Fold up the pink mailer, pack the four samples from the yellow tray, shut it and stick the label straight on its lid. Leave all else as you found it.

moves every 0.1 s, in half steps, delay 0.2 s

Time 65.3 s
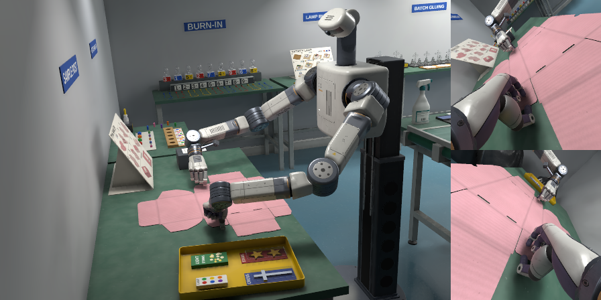C517 R463678696503599484520484403012t518527607i518565607m506544575r490540566l478539560e526623758 L482678606496599516521517404012t518473608i518436607m506457575r490460566l479461560e566625572

R504474489 L497472514
R503468484t499507496 L497468516t500494496e498488491
R504464478 L496464520
R506464473t499509495 L495466525t499492496
R507464465t499510495 L493464535t499492496
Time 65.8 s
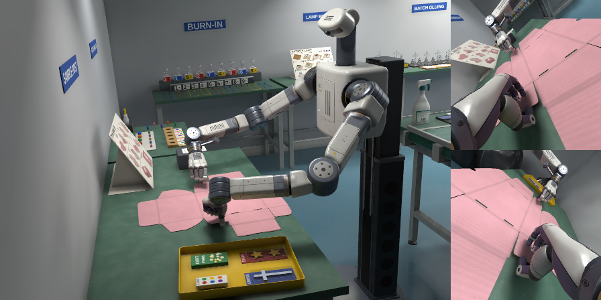C517 R463674695503599484520484403015t518524609i518565607m506544575r490540566l478539560e526622760 L482674607496599516521517404013t518474609i518436607m506457575r490460566l479461560e566624570

R509468455t500511495 L491466543t499491496
R511474447t500511495 L488474551
R512482441498498498500t500509498 L487482556
R512492439 L484492558
R512500439t501502503 L486498558t501499503
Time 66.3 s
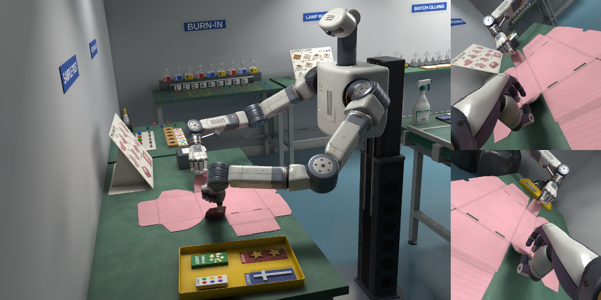C517 R465664689503599484520483404009t517530602i518565607m506544575r490540566l478539560e524620759 L481664613496599516521517404008t516469603i518436607m506457575r490460566l479461560e564621570

R512512441498500498500t500498505 L486510558502500498500t501502505
R511522443494500499500t500494507 L487520556506500499500t501505506
R511532447490500498500t500491507 L487532553512500500500t501508507
R509530447482500496500t501493504 L487534553518500504500t500507504
R509536455478500496500t501494503e510524471 L491536545521500506500t500505503
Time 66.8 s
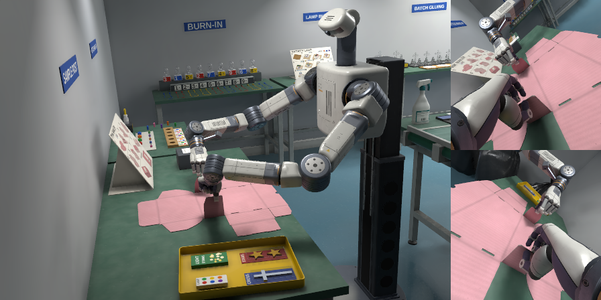C517 R468663676504598482521482404004t517536604i518565607m506544575r490540566l478539560e523622753 L478663627496598518521519404004t518465604i518436607m506457575r490460566l479461560e560623575

R509542465476500495500 L493542535523500507500
R505542476480500496500 L496542522520500504500t500502500
R503538486486500497500t500499500 L497538514514500503500
R502526492492500498500t500500499 L498526508
R501516496 L499518504
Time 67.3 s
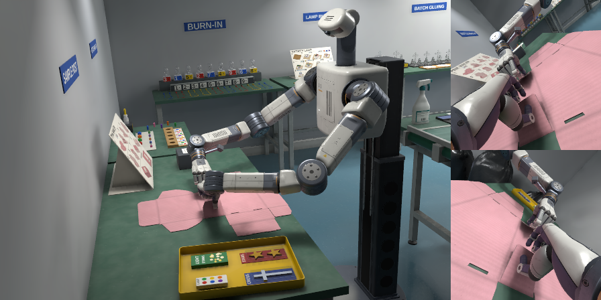C517 R470672665507594467520466408012t518528608i518565607m506544575r490540566l478539560e526628746 L476672637493594534520535408011t518472608i518436607m506457575r490460566l479461560e560630584

Lt500499499
R500506498502500500500t500501499 L498504500
R499484504510500502500 L499482496493500496500e498484481
R498458512518500504500 L503456486483500494500t500499500e496470467
R494436531524500505500t500501500 L507434467476500495500t500499500
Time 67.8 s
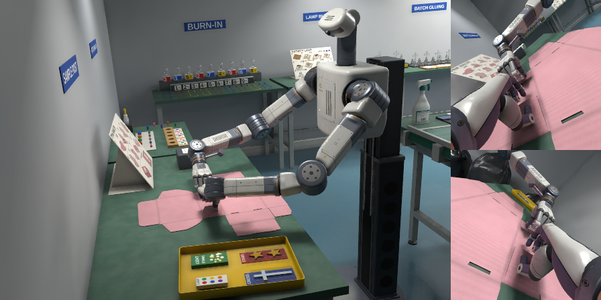C517 R470674664507593464520463409011t518528607i518565607m506544575r490540566l478539560e526629744 L476675638492593536519537409011t517472607i518436607m506457575r490460566l479461560e560631586

R490436551524500505500 L512436449475500495500
R488458561520500504500 L514456440480500496500
R486480558514500503500 L511482443486500497500
R488496549 L510496451
R491498537 L507498463
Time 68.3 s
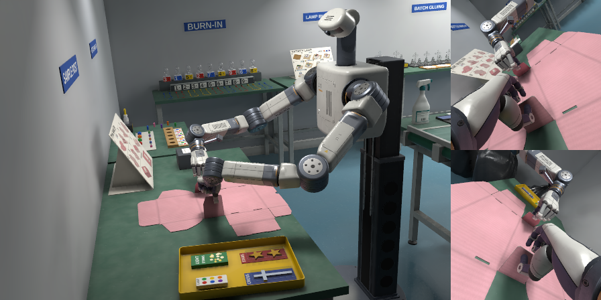C517 R468663673504598480521479404010t518529606i518565607m506544575r490540566l478539560e523622752 L478663629495598520521521404010t518471607i518436607m506457575r490460566l479461560e560623576

R495498524 L507498477
R497494514 L502494488
R499478506 L501480494
R500466502 L500466498
R500470500 L500470500
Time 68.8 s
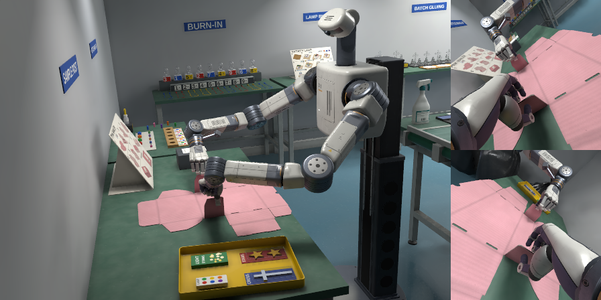C517 R466662681503598483521482404010t518529606i518565607m506544575r490540566l478539560e524620756 L479662621496598518521518404010t518471607i518436607m506457575r490460566l479461560e562622572

hold
hold
hold
hold
hold
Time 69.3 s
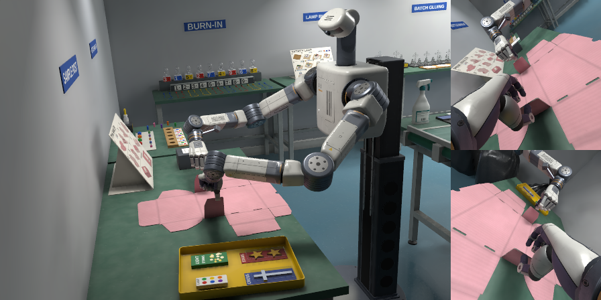C517 R466657682503598483521482404010t518529606i518565607m506544575r490540566l478539560e523619757 L479657621496598518521518404010t518471607i518436607m506457575r490460566l479461560e562620571

R521494537 L534494474
R542488574e536498583 L569488449e565498440
R564488599 L597488436
R574490590 L606490448
R585504576500500498500 L609504467
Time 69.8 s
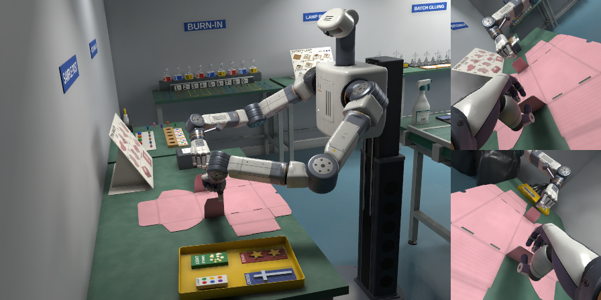C517 R469657688503598483521483404010t518529606i518565607m506544575r490540566l478539560e526619764 L485656616496598517521518404010t518471607i518436607m506457575r490460566l479461560e567620566

R592514559 L609516485
R602524543 L609524504
R607528534e573486576 L611528514
R609534528 L611534518e589480465
R605542523 L604542521
